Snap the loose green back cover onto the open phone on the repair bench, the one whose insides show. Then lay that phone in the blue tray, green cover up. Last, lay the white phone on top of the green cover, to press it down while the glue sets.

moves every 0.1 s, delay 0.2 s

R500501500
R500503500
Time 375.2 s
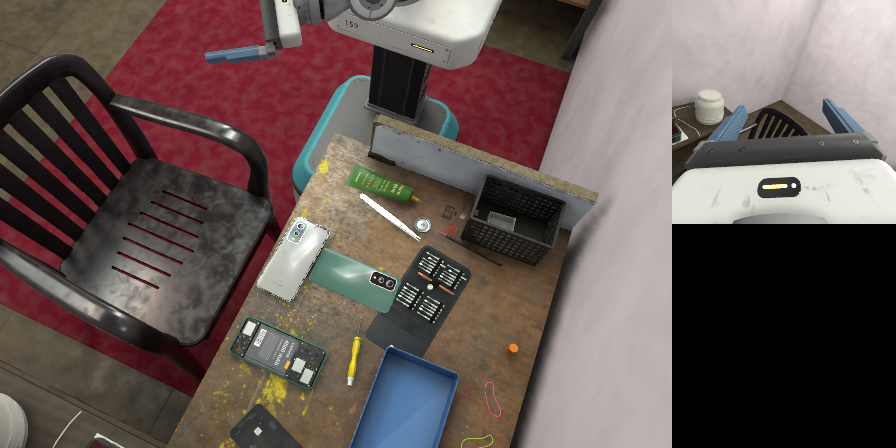C565 R452640392401507488486457589110e522567458

R500509500e500507502
R500517500e501516503
R500523500e501521502
R500527500e500522498
R500527500e500521498
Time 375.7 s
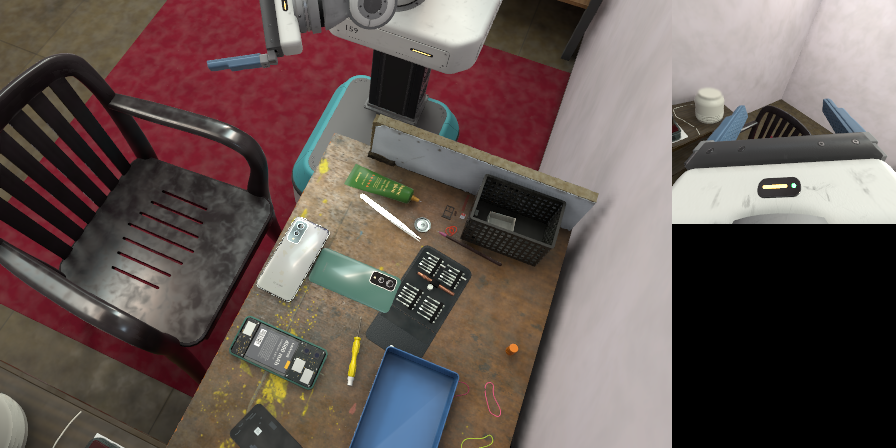C565 R452648392401507488486457589110e522572458

R500523500e500520501
R500520500e501519503
R500520500e501519504
R500521500e501520504
R500522500e501520503
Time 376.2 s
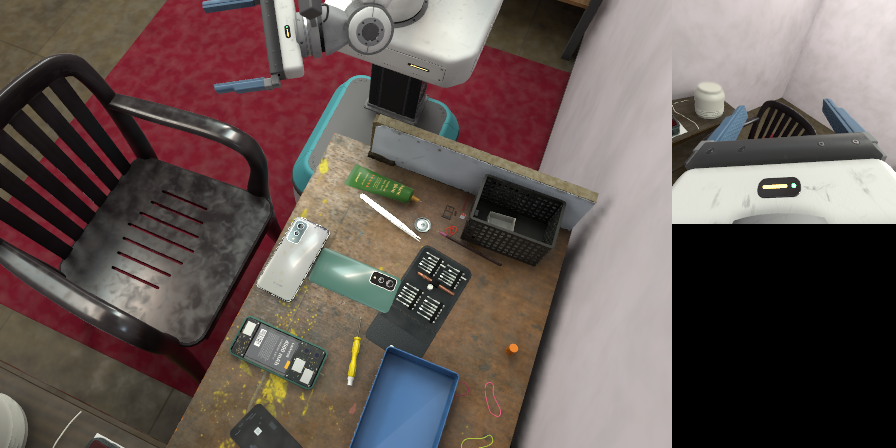C565 R452659392401507488486457589110e522584457

R500521500e501520503
R500518500e501519506
R500511500e502514509
hold
hold
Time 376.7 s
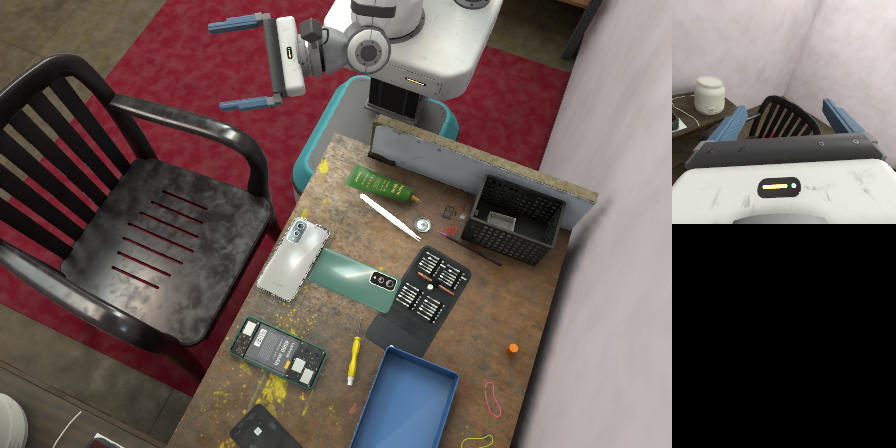C565 R452668392401507488486457589110e522594458

hold
hold
hold
R505506495502497498500
R510511488504493496480
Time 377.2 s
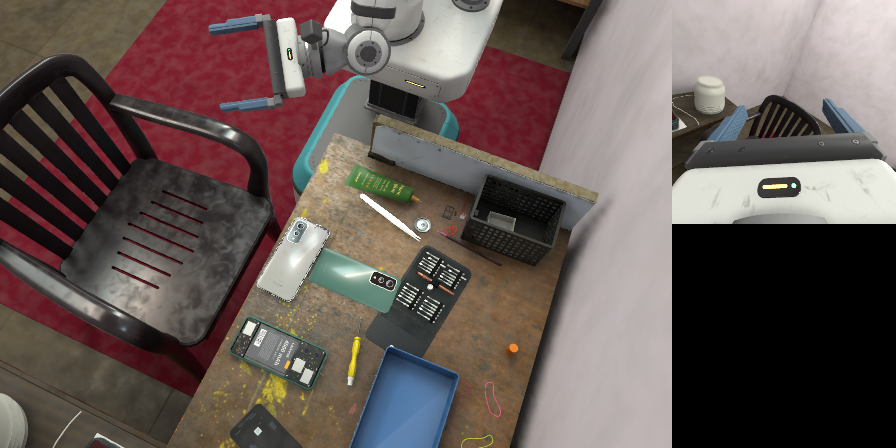C565 R452668392401507487485457589110e522594458

R517516479506489494500
R522521473508485492500
R525525469510481489500
R527526469512479488500
R527526470512478488500
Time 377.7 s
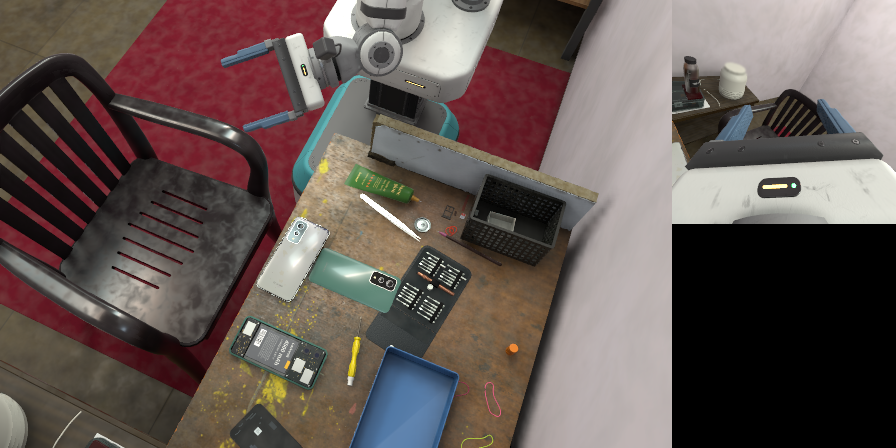C565 R462678379410525465457449575090e524594459

R527525470512478488500
R526524471513478488500
R526524473513477489500
R526524474512476489500
R525523475512476490500
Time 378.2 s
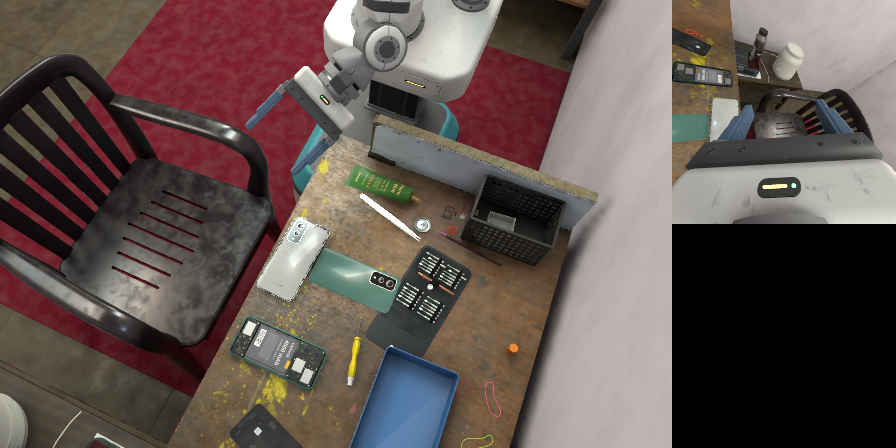C565 R475689365433550444426448542090e524594460

R525522476512476490500
R525521477511476490500
R525521477510476491500
R525521478509475491500
R525521478508475491500
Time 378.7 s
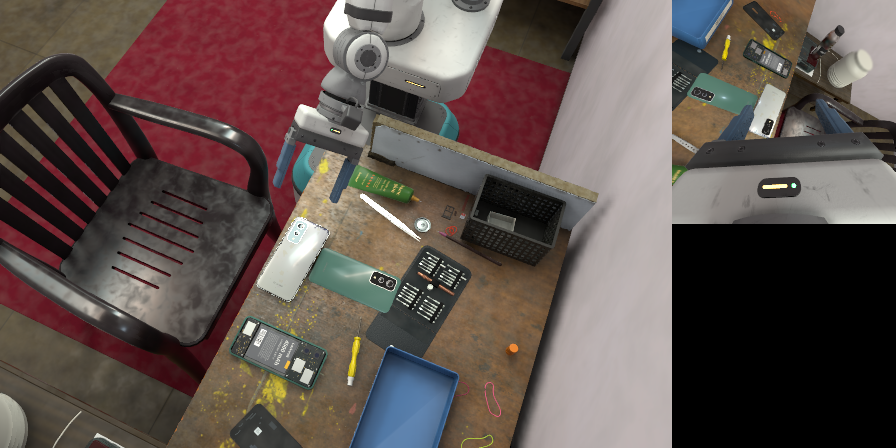C565 R490701350475573436409460491090e521595454

R525520479507474491500
R525520479506474491500
R525520479506474491500
R525521479505474491500
R525522479504474491500
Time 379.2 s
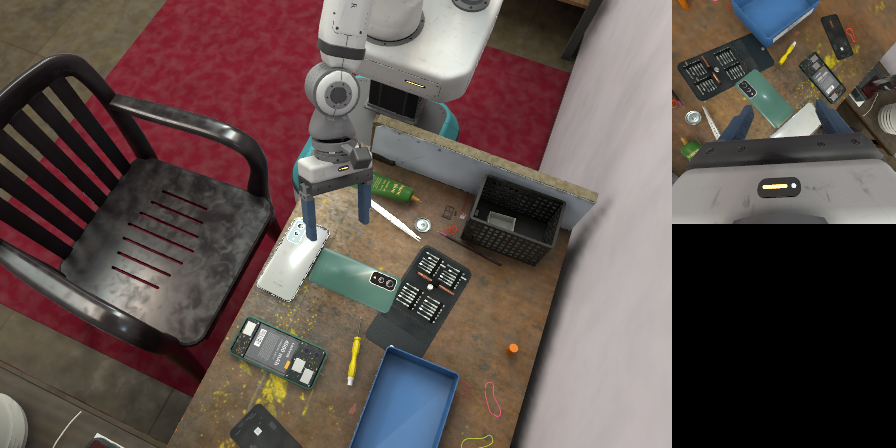C565 R504712339517581444419478445090e515602439

R525524479503474491500
R525528480503475491500
R521533484504477490500
R515535489504480491500
R508530495503487493500
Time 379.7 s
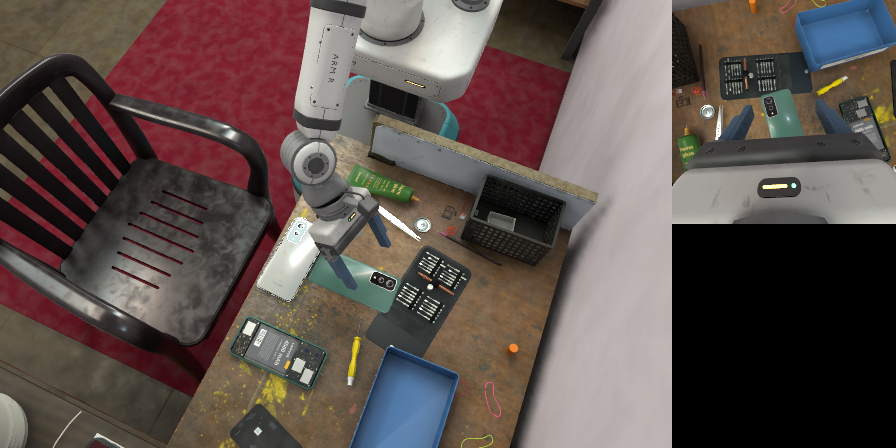C565 R515724329548579463447493416090e508618418

R504522500502493496500
R501512501501497498500
hold
hold
hold
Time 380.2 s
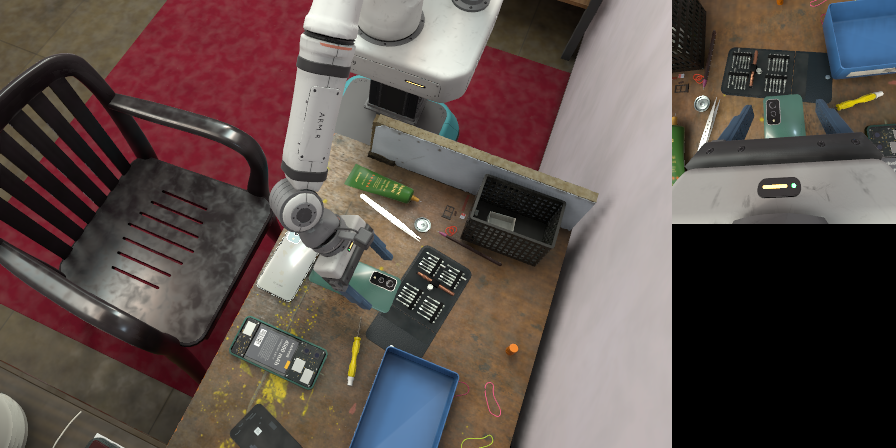C565 R518734328558577473459500409090e504627409

R506504499
R513509497
R519515495
R521518494
R516517495
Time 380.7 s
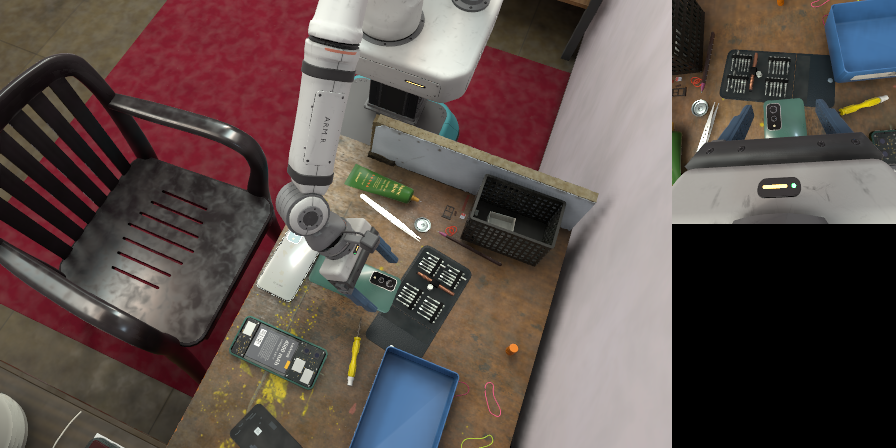C565 R523738326558577473458500409090e506629407

R509514497
R502512499
R500510500
R500506501
hold
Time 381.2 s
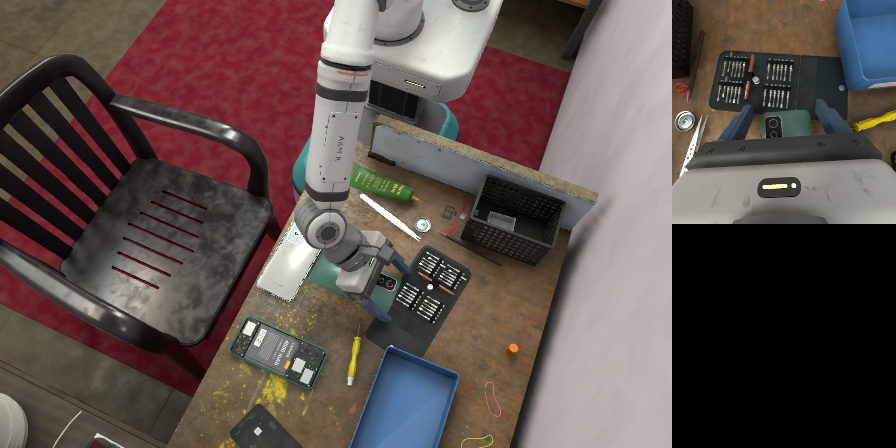C565 R527744325558577473459500409090e508633404

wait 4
R500502500
hold
hold
R498497501
R495493503
R486492506
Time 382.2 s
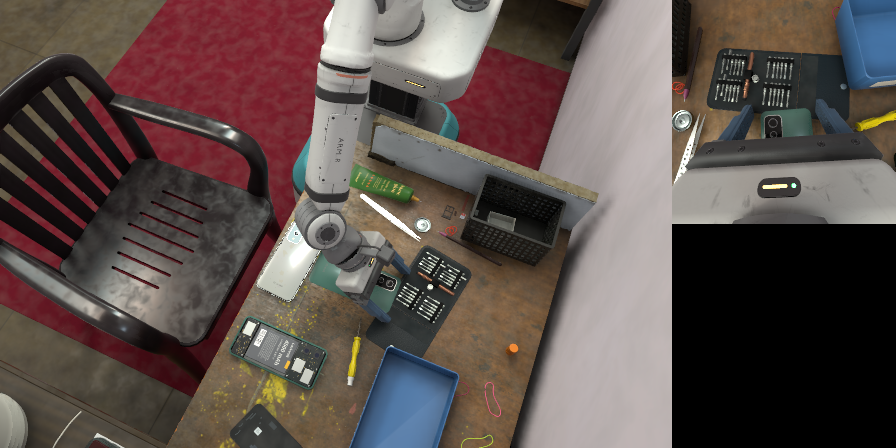C565 R526743326558577473458500409090e508633404

R477495510
R471499513
R469502514
R475506512
R483510508
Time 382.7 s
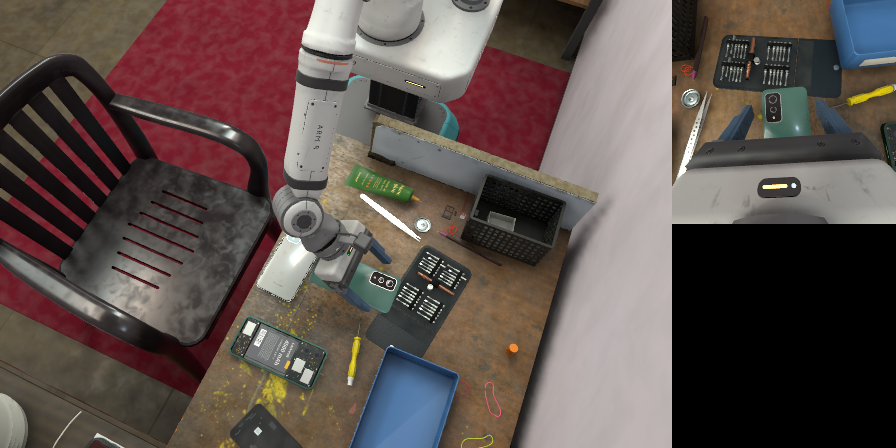C565 R513742332558577473458500409090e501630407

R492511504
R497510501
hold
hold
R500505500500500500479
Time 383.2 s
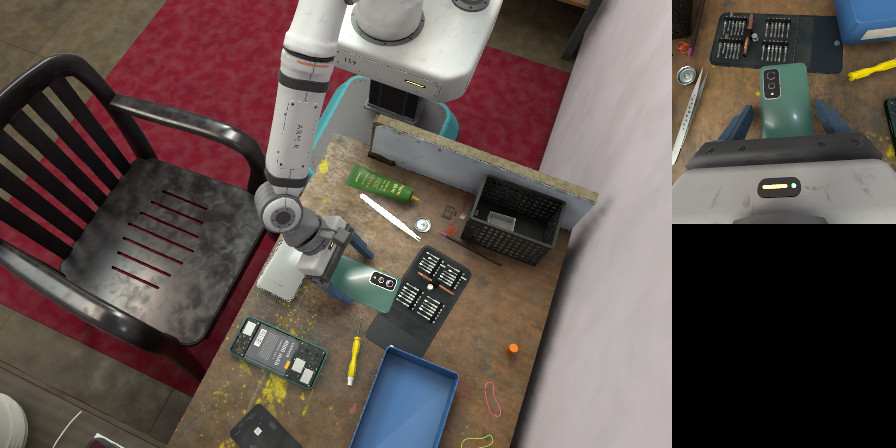C565 R510745333559576474458501409090e498632407

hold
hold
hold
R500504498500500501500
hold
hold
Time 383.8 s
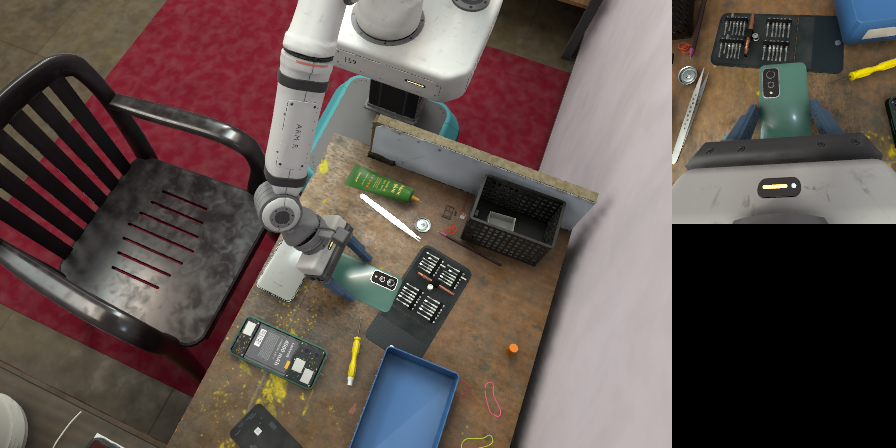C565 R510745334559576474459501409074e498633407

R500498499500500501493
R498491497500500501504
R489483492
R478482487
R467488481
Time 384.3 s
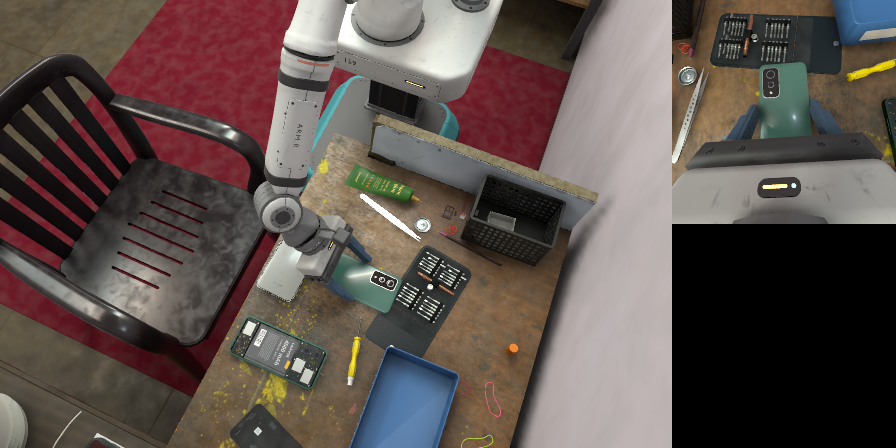C565 R509742332558577474459500409074e498631408

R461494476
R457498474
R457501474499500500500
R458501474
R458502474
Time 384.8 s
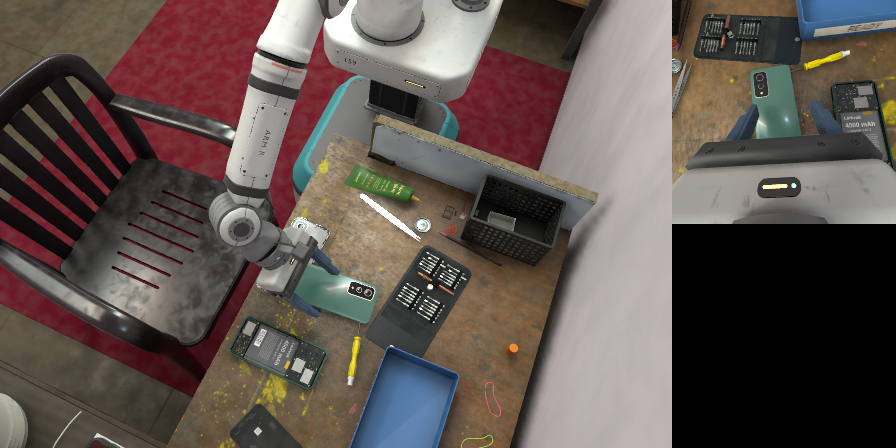C565 R487737320559577474459500409075e488643404

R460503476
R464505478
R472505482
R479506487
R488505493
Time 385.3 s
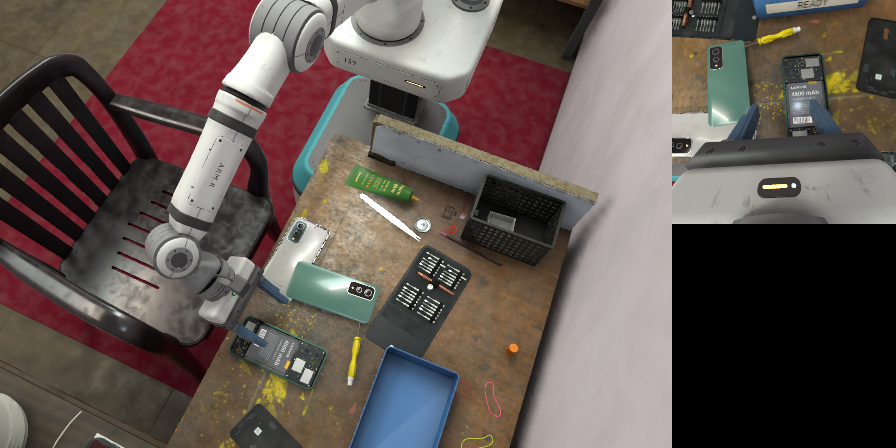C565 R467738307559577474459500409068e478666399

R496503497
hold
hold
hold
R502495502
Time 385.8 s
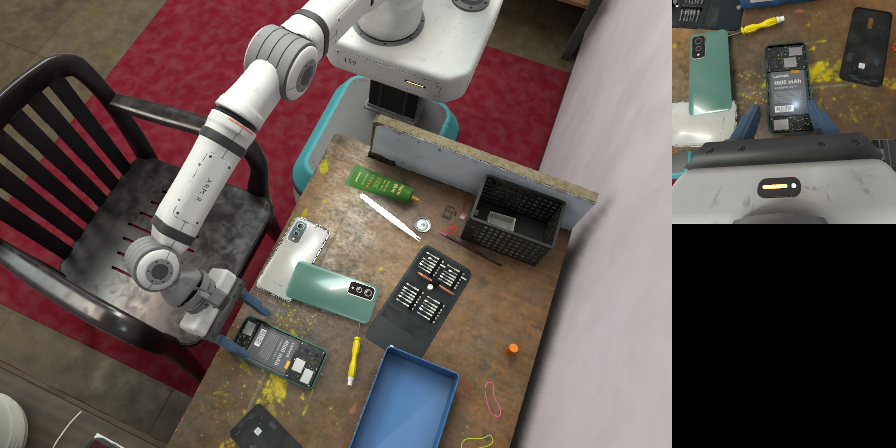C565 R464739306559576473459500409068e477673398

R505489504500499500522
R513488508
R522492513500499500500
R532494520500498500500
R539496525500497500500
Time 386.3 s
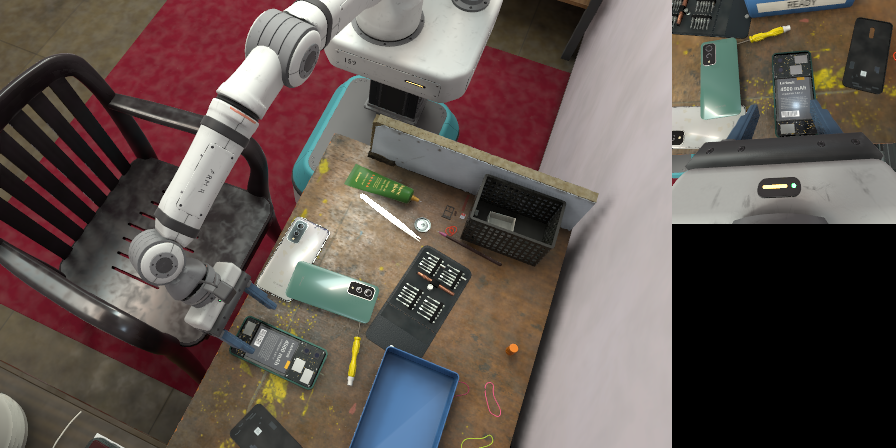C565 R471735310559576474460500408087e480661400

R543498527501496500500
R543500527501497500500
R540503525500497500500
R535505521500497500500
R526506515
